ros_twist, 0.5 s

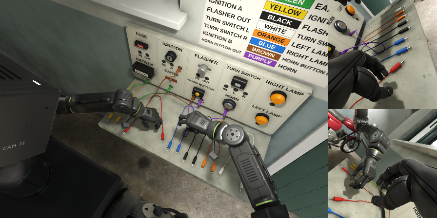R 440 -134 172, 15 48 -86, 4 87 49, 21, tips 13 22 105, 20 56 105, 5 57 105, -8 34 55, -18 32 50. L 428 8 57, 0 0 -100, -49 87 0, 21, tips 13 -23 104, 19 -56 105, 5 -56 105, -8 -34 55, -18 -33 50. Base. Camera 80 -249 868, 47 27 -84, 48 -87 -1

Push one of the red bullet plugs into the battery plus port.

right_twist: {linear: {x: 0.000, y: 0.001, z: 0.000}, angular: {x: 0.00, y: 0.00, z: 0.00}}
right_gripper: {position: 0.022}
right_thumb: {thumb_x: 0.000, thumb_y: 0.000, thumb_z: 0.000}
right_index: {index_x: 0.000, index_y: 0.000, index_z: 0.000}
right_middle: {middle_x: 0.000, middle_y: 0.000, middle_z: 0.000}
right_ring: {ring_x: 0.000, ring_y: 0.000, ring_z: 0.000}
right_little: {little_x: 0.000, little_y: 0.000, little_z: 0.000}
left_twist: {linear: {x: 0.000, y: 0.001, z: 0.000}, angular: {x: 0.00, y: 0.00, z: 0.00}}
left_gripper: {position: 0.021}
left_thumb: {thumb_x: 0.000, thumb_y: 0.000, thumb_z: 0.000}
left_index: {index_x: 0.000, index_y: 0.000, index_z: 0.000}
left_middle: {middle_x: 0.000, middle_y: 0.000, middle_z: 0.000}
left_ring: {ring_x: 0.000, ring_y: 0.000, ring_z: 0.000}
left_little: {little_x: 0.000, little_y: 0.000, little_z: 0.000}
cmd_vel: {linear: {x: 0.001, y: -0.114}, angular: {z: 0.001}}
